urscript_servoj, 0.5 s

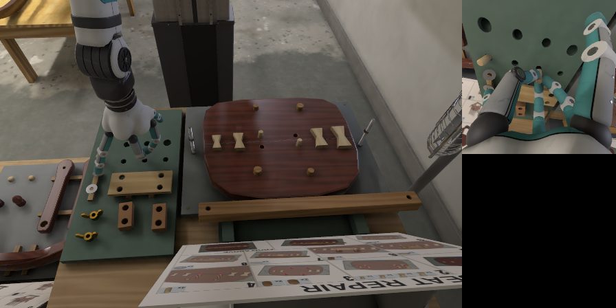R joints 14 52 109 1 19 -66, 516 -115 899, 0 0 -100, 63 78 0, 7, tips 0 -10 146, 98 -31 141, 7 10 146, -7 10 147, -98 -32 141. Torso joints 868. Base. Camera 958 70 1435, -61 4 -79, 6 100 1
servoj([0.2507, 0.9081, 1.9040, 0.0095, 0.3322, -1.1503])
rq_move(243)
set_thumb([0.000, -0.010, 0.146])
set_index([0.098, -0.031, 0.141])
set_middle([0.007, 0.010, 0.146])
set_ring([-0.007, 0.010, 0.147])
set_little([-0.098, -0.032, 0.141])
set_torso([0.868])
set_base([0.000, 0.000, 0.0000])

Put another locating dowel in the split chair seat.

servoj([0.1401, 0.6652, 2.0228, 0.0076, 0.4570, -1.0380])
rq_move(255)
set_thumb([0.000, -0.001, 0.141])
set_index([0.090, -0.029, 0.145])
set_middle([0.002, 0.003, 0.141])
set_ring([-0.002, 0.003, 0.141])
set_little([-0.092, -0.030, 0.144])
set_base([0.000, 0.000, 0.0002])
